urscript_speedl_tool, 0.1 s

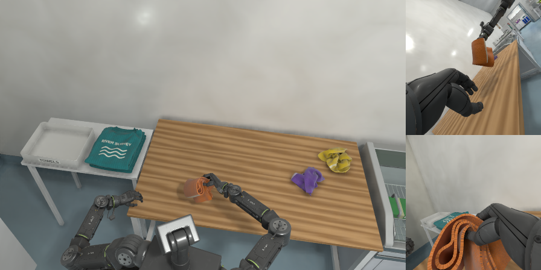R 35 1407 1022, -87 48 8, -6 -26 96, 5, tips 17 30 105, 18 49 107, 7 46 107, -10 40 102, -23 40 91. L -290 1522 965, 52 82 25, -74 58 -35, 24, tips 12 -21 104, 18 -58 105, 3 -58 105, -11 -58 102, -23 -60 92. Base. Camera 1651, 2 72 69, 100 -3 0

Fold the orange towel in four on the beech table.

speedl(in_tool([0.022, 0.004, 0.033, 0.01, -0.04, 0.00]), a=5) # right
rq_move(255) # right
set_thumb([0.000, 0.000, 0.000]) # right
set_index([0.000, 0.000, 0.000]) # right
set_middle([0.000, 0.000, 0.000]) # right
set_ring([0.000, 0.000, 0.000]) # right
set_little([0.000, 0.000, 0.000]) # right
speedl(in_tool([-0.014, 0.027, -0.015, 0.04, 0.00, 0.00]), a=5) # left
rq_move(178) # left
set_thumb([0.000, 0.000, 0.000]) # left
set_index([0.000, 0.000, 0.000]) # left
set_middle([0.000, 0.000, 0.000]) # left
set_ring([0.000, 0.000, 0.000]) # left
set_little([0.000, 0.000, 0.000]) # left
set_base([0.164, 0.116, 0.28])
